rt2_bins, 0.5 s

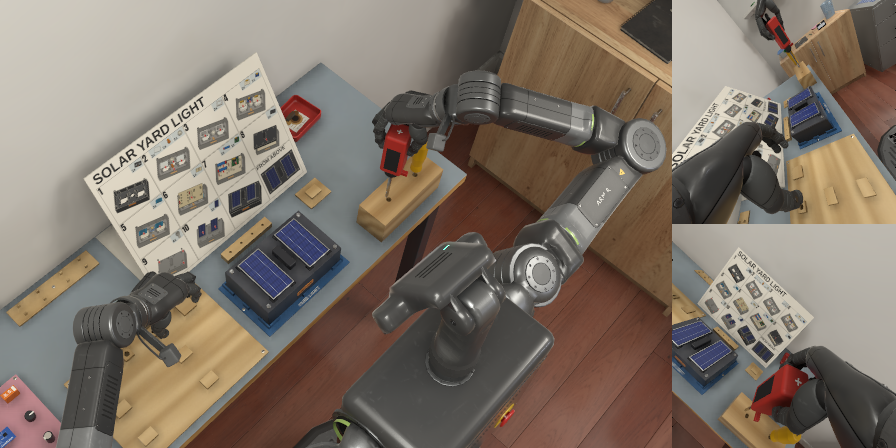R 356 -325 1101, 3 5 -100, 98 20 4, 35, tips 10 20 124, 26 69 125, 9 71 125, -10 44 56, -22 42 50. L 432 149 986, 3 -14 -99, -20 97 -14, 64, tips 15 -8 124, 24 -86 125, 6 -86 125, -10 -40 66, -22 -39 60. Base. Camera -116 462 2347, 30 -41 -86, -73 -68 6

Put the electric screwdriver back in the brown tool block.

0 132 116 110 129 128 94 202 130 129 128 128 128 128 128 128 128 128 128 128 128 128 128 128 128 128 128 128 128 86 128 128 128 128 128 128 128 128 128 128 128 128 128 128 128 128 128 128
